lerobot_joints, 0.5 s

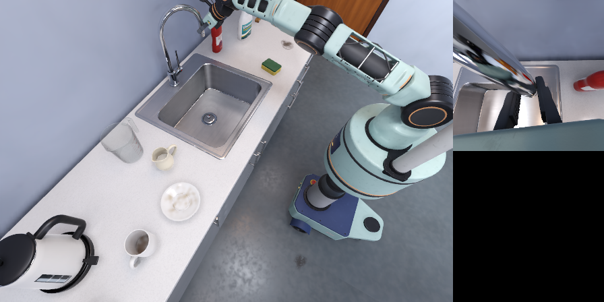R joints -8 69 -47 42 77 46 131, 935 -61 1136, 69 13 -71, 19 -98 0, 22. Torso joints 245. Camera 346 700 1710, 24 -42 -87, -87 -50 0
{"j1.pos": -8.0, "j2.pos": 68.9, "j3.pos": -47.5, "j4.pos": 42.5, "j5.pos": 76.8, "j6.pos": 45.8, "j7.pos": 131.0, "grip.pos": 28, "t1.pos": 245.1}

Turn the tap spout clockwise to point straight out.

{"j1.pos": -16.7, "j2.pos": 62.4, "j3.pos": -47.4, "j4.pos": 59.6, "j5.pos": 78.1, "j6.pos": 38.3, "j7.pos": 128.6, "grip.pos": 0, "t1.pos": 245.0}
